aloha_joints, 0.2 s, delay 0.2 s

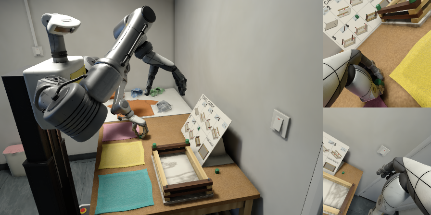R joints 73 78 -28 118 -96 101 -126, 499 -258 515, 0 0 -100, 100 0 0, 104, tips 9 -10 133, 25 112 135, 7 113 135, -11 113 131. L joints 44 75 -117 133 -26 -60 116, 359 283 24, 0 0 -100, -99 14 0, 13, tips 16 -37 133, 26 -65 135, 7 -68 135, -11 -62 132. Torso joints 785. Base. Camera 465 -1010 771, 3 92 -39, 100 -4 -2
[0.761, 1.313, -2.043, 2.316, -0.449, -1.049, 2.024, 0.12, 0.016, -0.037, 0.133, 0.026, -0.065, 0.135, 0.007, -0.068, 0.135, -0.011, -0.062, 0.132, 1.276, 1.364, -0.484, 2.057, -1.679, 1.755, -2.207, 1.00, 0.009, -0.010, 0.133, 0.025, 0.112, 0.135, 0.007, 0.113, 0.135, -0.011, 0.113, 0.131, 0.785, 0.000, 0.000, 0.000]

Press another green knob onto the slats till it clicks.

[0.817, 1.338, -2.026, 2.407, -0.362, -1.088, 1.961, 0.00, 0.016, -0.049, 0.129, 0.023, -0.056, 0.132, 0.006, -0.062, 0.133, -0.011, -0.062, 0.132, 1.276, 1.364, -0.484, 2.056, -1.680, 1.755, -2.208, 1.00, 0.009, -0.010, 0.133, 0.025, 0.112, 0.135, 0.007, 0.113, 0.135, -0.011, 0.113, 0.131, 0.785, 0.000, 0.000, 0.000]
